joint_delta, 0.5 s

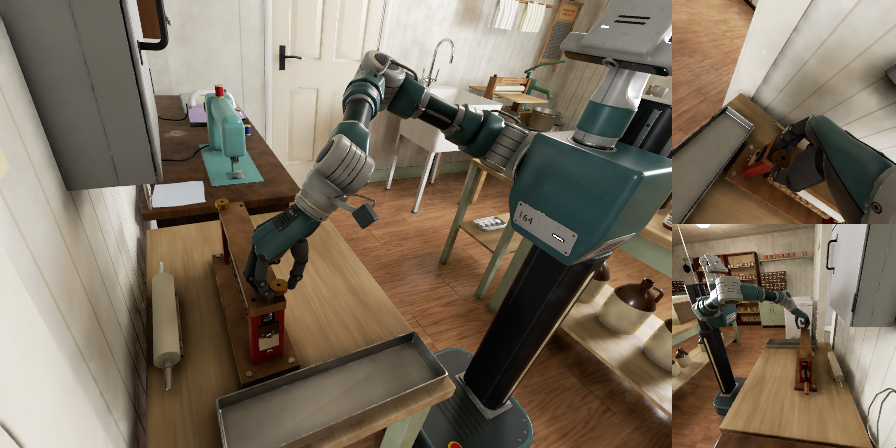R joints 113 29 -116 92 -105 57 -112, 642 -48 943, 0 1 -100, 100 5 0, 25, tips 15 27 125, 24 66 125, 6 68 126, -10 40 66, -22 39 59. Torso joints 599. Base. Camera 765 343 1339, -40 -74 -55, -90 42 10

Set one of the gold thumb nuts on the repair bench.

R504501503499506504495482t501517496i499492498m500491497r500500497l501500497 B500500500
